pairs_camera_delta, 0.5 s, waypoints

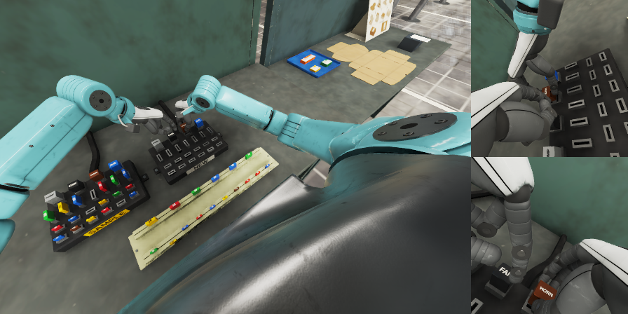R -199 -122 613, -23 63 75, -62 -69 39, 19, tips 15 30 124, 24 64 125, 6 63 125. L -252 -63 524, -6 65 76, -37 69 -62, 0, tips 33 -78 95, 29 -110 122, 6 -40 64. Base. Camera 528, 0 -54 -84

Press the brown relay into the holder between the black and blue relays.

R: position x=+1 y=+5 z=+7 rotation rx=+0.1 ry=-0.2 rz=+0.1 grip=-15 thumb thumb_x=+2 thumb_y=+17 thumb_z=-5 index index_x=-1 index_y=-8 index_z=-3 middle middle_x=+0 middle_y=-9 middle_z=-4 | L: position x=+16 y=-21 z=+41 rotation rx=+0.2 ry=-0.1 rz=+0.0 thumb thumb_x=+0 thumb_y=+0 thumb_z=+0 index index_x=+0 index_y=+1 index_z=+0 middle middle_x=+0 middle_y=+0 middle_z=+0 | base forward=+0 left=+0 turn_left=+0.0
